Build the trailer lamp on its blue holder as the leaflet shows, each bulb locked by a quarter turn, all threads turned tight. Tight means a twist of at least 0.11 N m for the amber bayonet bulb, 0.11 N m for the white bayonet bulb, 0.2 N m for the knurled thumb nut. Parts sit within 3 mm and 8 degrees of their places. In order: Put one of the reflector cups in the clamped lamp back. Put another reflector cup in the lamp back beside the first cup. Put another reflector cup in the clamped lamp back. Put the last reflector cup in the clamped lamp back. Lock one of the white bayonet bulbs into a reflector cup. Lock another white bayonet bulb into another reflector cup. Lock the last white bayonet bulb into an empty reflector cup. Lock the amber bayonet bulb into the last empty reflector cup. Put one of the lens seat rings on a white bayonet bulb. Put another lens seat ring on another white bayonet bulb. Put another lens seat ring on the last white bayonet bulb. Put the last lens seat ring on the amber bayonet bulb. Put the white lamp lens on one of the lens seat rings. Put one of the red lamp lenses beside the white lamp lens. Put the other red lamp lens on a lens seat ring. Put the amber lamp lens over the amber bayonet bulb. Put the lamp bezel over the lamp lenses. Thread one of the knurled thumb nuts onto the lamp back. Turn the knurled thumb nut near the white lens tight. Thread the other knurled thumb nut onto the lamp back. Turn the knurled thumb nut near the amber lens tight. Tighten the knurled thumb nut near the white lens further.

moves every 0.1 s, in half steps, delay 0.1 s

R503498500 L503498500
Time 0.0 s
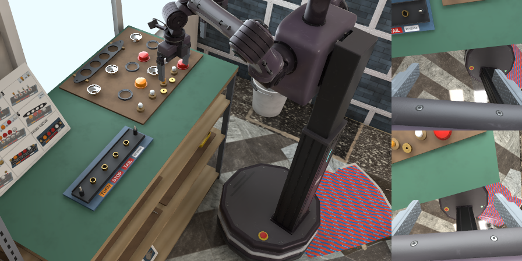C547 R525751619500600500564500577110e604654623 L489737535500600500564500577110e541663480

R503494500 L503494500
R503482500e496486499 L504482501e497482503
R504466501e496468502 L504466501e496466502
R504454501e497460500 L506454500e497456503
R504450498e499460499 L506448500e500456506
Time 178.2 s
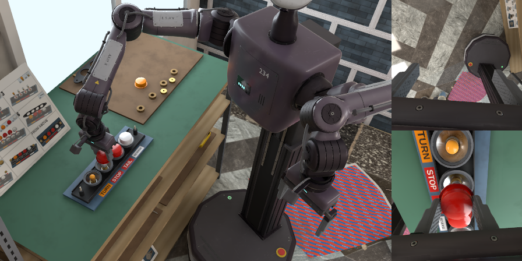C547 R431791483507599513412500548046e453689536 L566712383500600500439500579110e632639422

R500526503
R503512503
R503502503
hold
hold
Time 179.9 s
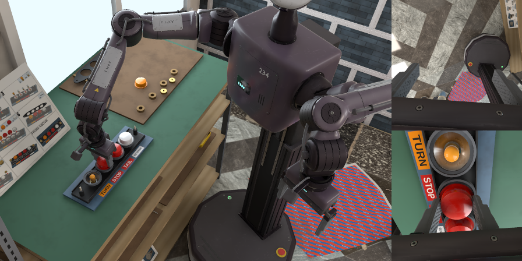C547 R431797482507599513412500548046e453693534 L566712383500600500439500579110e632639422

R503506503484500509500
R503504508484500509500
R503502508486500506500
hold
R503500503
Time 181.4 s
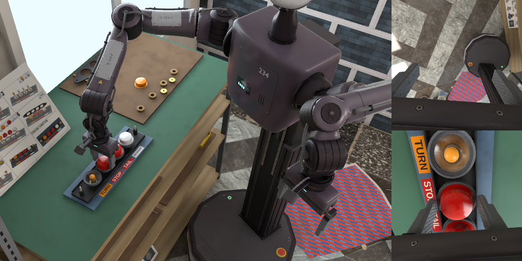C547 R431798483501600501412500548060e452694544 L566712383500600500439500579110e632639422

R502472504
R503452511e501472517
R507440522e503466527
R513458560
R520484601500500500504
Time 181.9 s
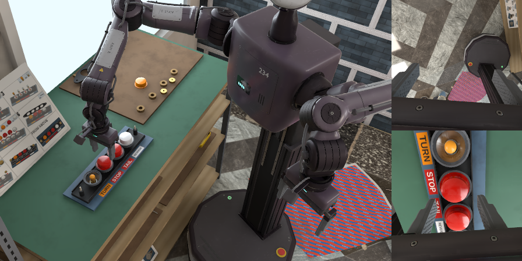C547 R431787486500600501412500548060e452689549 L566712383500600500439500579110e632639422

R522500622
R524508626
R524508626
R525508625500500500500
R527508623
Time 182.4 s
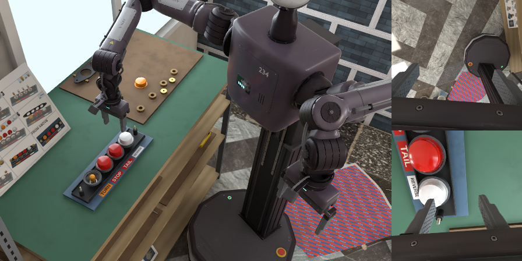C547 R437788517500600501412500548064e461690580 L566712383500600500439500579110e632639422

R527508620
R527508623500500500500
R525508625
R525508625e596514564
R527508623e589492550
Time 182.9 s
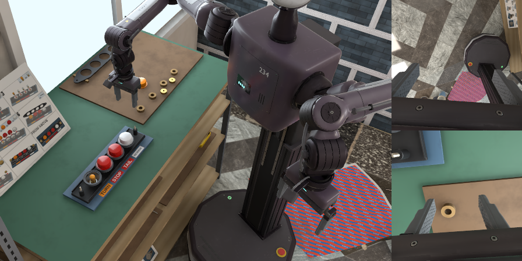C547 R444791554500600500412500548064e485699607 L566712383500600500439500579110e632639421

R524508623e584478541
R524506623
R524506618
R523510612
R519520587
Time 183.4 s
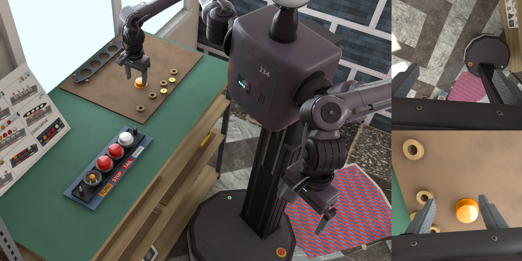C547 R450793585500600500412500548064e509696618 L566712383500600500439500579110e632639421

R513530557
R507530528e501508501
R503526508
R501514499
hold
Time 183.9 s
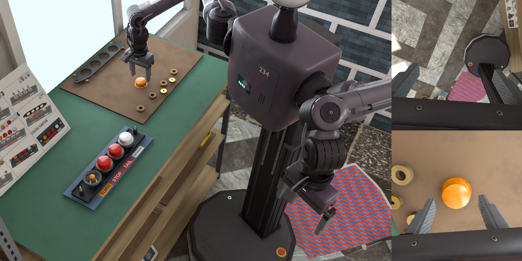C547 R452801600500600500412500548064e514695619 L566712383500600500439500579110e631639421

hold
hold
hold
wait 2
R503498497
hold
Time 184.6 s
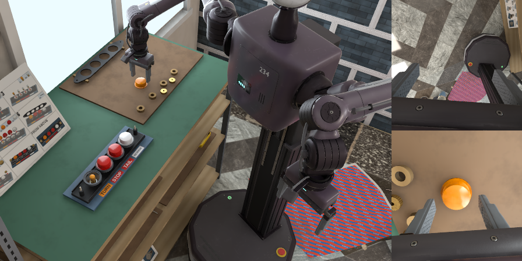C547 R452801599500600500412500548064e514695619 L566712383500600500439500579110e632639421

hold
hold
R503510500
R503522500
R501526499
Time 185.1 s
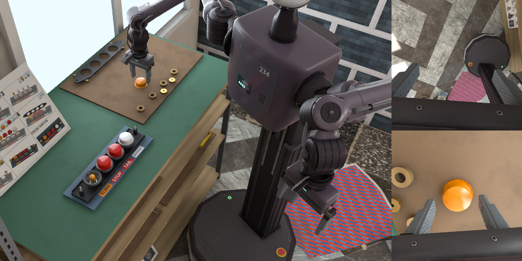C547 R453803599500600500412500548064e513695618 L566712383500600500439500579110e632639421

R501524501
R501514501
hold
hold
R503498500499500501476
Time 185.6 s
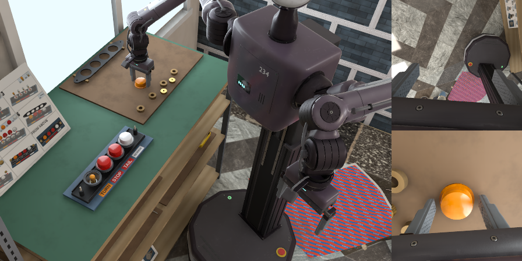C547 R452807599500600500412500548064e511696618 L566712383500600500439500579110e632639421

hold
hold
hold
hold
hold
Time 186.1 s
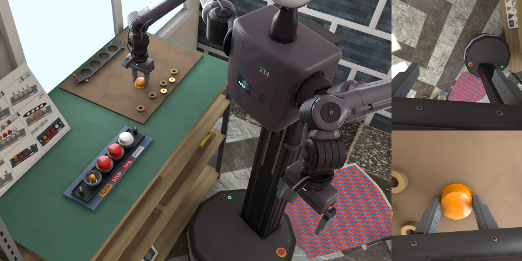C547 R452807599500600500412500548046e511696618 L566712383500600500439500579110e632639421

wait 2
R501486499
R501470499
R503448500e522496506
R503428497e527496506
R497424479e510484501 Le500498497
